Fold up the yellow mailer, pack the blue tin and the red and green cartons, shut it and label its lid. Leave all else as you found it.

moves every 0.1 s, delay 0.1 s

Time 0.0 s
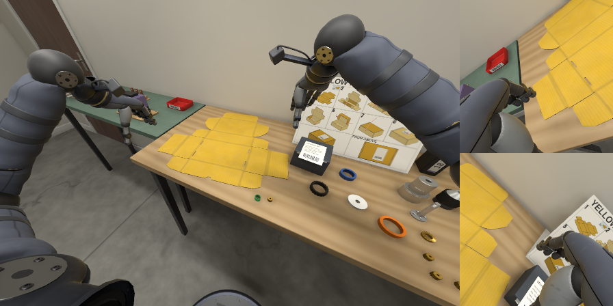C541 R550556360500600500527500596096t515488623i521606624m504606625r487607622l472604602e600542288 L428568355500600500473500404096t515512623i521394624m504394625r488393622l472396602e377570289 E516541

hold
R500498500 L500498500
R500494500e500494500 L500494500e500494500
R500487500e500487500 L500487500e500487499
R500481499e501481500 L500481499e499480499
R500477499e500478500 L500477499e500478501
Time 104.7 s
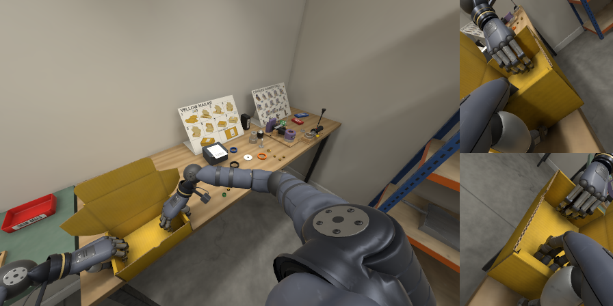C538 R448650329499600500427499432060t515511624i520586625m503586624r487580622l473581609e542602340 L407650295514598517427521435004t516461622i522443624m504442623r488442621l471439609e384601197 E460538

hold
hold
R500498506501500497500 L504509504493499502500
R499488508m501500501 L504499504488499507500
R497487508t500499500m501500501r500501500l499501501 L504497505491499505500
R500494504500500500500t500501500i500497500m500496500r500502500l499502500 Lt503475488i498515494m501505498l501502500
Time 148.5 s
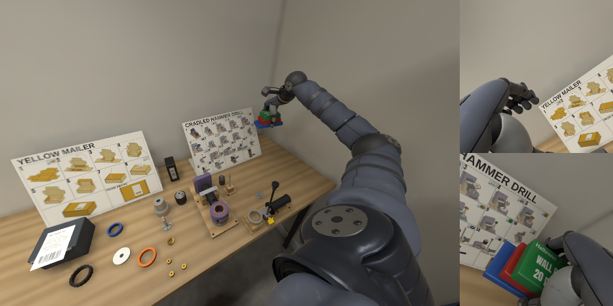C538 R543580416500600501470499595051t516513624i521579625m504579625r487579622l473575609e594561331 L381532289482593533545538419073t515497625i521409626m504410626r488409622l473411609e372550200 E460538

R466464482500496501500
R467467482500496500500
R468471482500496500500t499518498r501498500
R468475482500496500500
R468478482500495500500e479497512
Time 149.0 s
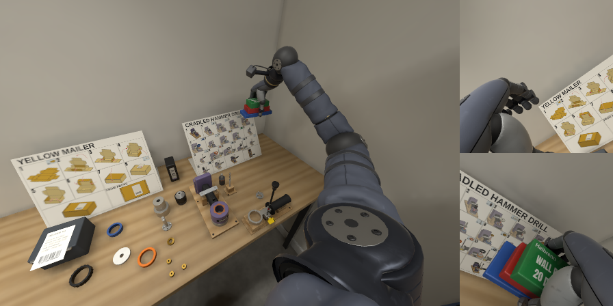C538 R525563407499600501463498593051t515513625i521579625m504579625r488579622l473575609e582565340 L381532289482593533545538419073t515497625i521409626m504410626r488409622l473411609e372550200 E460538

R467481482500495500500
R465483481500495500500
R463485480500494501500
R460486479501493501500
R456487476501493501500
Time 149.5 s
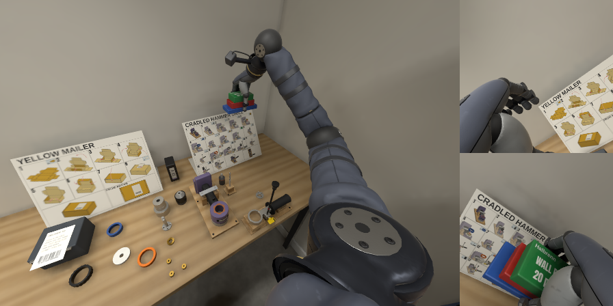C538 R507554397499600502454498589051t515513625i521578625m504579625r488579622l473575609e569563346 L381532289482593533545538419073t515497625i521409626m504410626r488409622l473411609e372550200 E460538

R454488474500492500500e476490508
R453489474500492500500e476487507
R453489475500492501500e477486506
R453490474500492501500t501518497e472487506
R454489475501492500500e467488504
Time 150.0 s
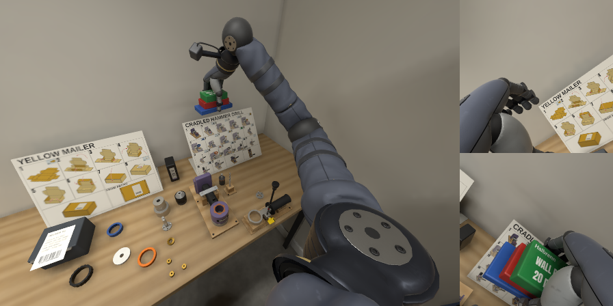C538 R482549384498600502442497581051t515513625i521578625m504579625r488579622l473575609e555558350 L381532289482593533545538419073t515497625i521409626m504410626r488409622l473411609e372550201 E460538

R453489474501492500500e468485503
R453489474501492501500e471483501
R453488474500492501500
R458489477500493501500
R466491481501494501500
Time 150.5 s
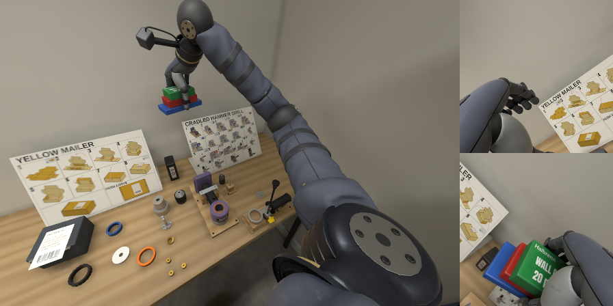C538 R457543370497600503431496572051t515513624i521579625m504579625r488579622l473575609e538549351 L382530289482593533545538419073t515497625i521409626m504410626r488409622l473411609e372550201 E460538

R478495488501496501500
R491496495
hold
hold
hold
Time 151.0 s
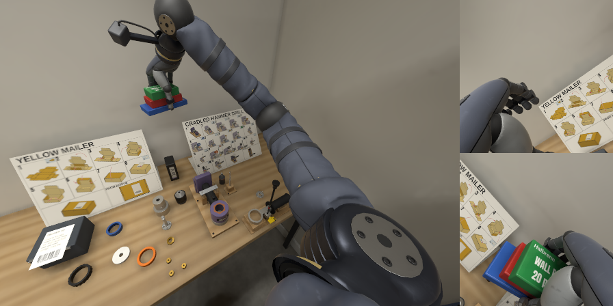C538 R450541366496600504428494569051t515513624i521579625m504579625r488579622l473575609e529547351 L381530289482593533545538419073t515497625i521409626m504410626r488409622l473411609e372550201 E460538

R500499499
hold
R500499498
hold
Rt502518498r499498499
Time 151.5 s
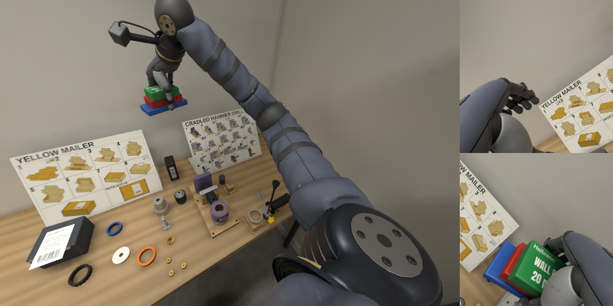C538 R450541366496600504428494569051t515513624i521579625m504579625r488579622l473575609e530547351 L381531289482593533545538419073t515497625i521409626m504410626r488409622l473411609e372550201 E460538

hold
hold
B500500501
B500500506
B500500513
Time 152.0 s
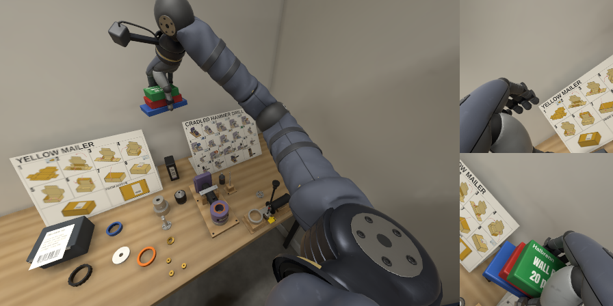C538 R450541366496600504428494569051t516513625i521579625m504579625r487579621l473575609e530547351 L381531289482593533545538419073t515497625i521409626m504410626r488409622l473411609e372550201 E460538

B500500522
L499500498 B500500529
R498498498t500518497r501498500 B500500535
B500500541
L500499498 B500500547
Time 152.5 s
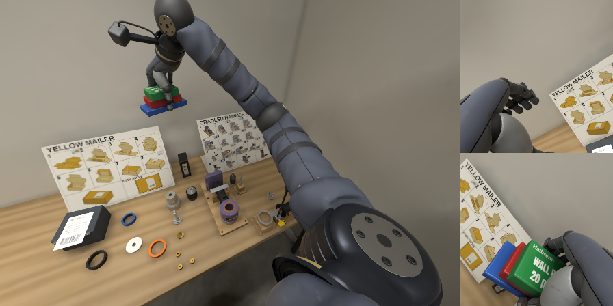C538 R449541366496600504428494569051t516513625i521579625m504579625r487579621l473575609e532547350 L381531289482593533545538419073t515497625i521409626m504410626r488409622l473411609e372550203 E460538

B500500553
B500500559
R499498498 B500500564
L499500498 B500500569
B500500573
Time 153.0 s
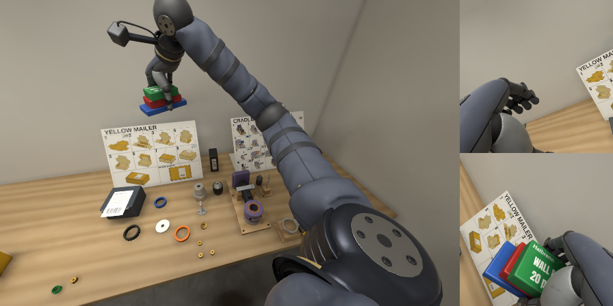C538 R449541366496600504428494569051t516513624i521579625m504579625r488579621l473575609e533547350 L381530289482593533545538419073t515497625i521409626m504410626r488409622l473411609e372550204 E460538

Rt499518498 B500500577
B500500579
B500500582
B500500584
B500500586
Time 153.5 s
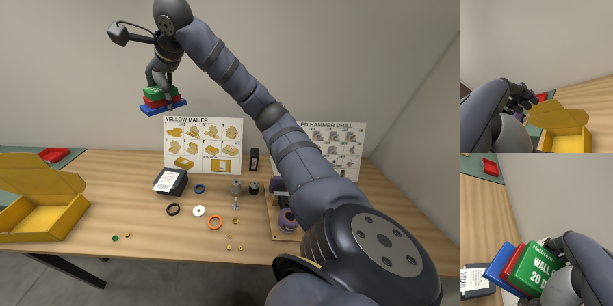C538 R449541366496600504428494569051t515513625i521578625m504579625r488579621l473575609e533547350 L381530289482593533545538419073t515497625i521409626m504410626r488409622l473411609e372550205 E460538

B500500587
B500500587
L501499498 B500500586
B500500585
B500500584
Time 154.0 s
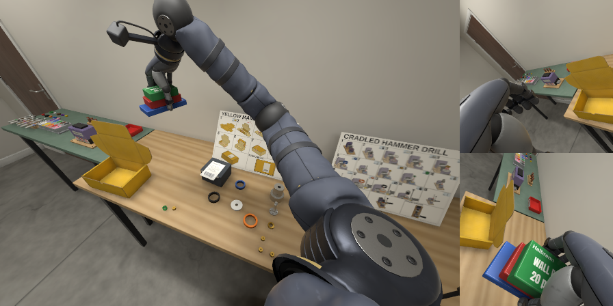C538 R449541366496600504428495569051t515513625i521578625m504579625r488579621l473575609e533547350 L381531289482593533545538419073t515497625i521409626m504410626r488409622l473411609e372550205 E460538

B500500582
B500500578
B500500575
B500500571
B500500567
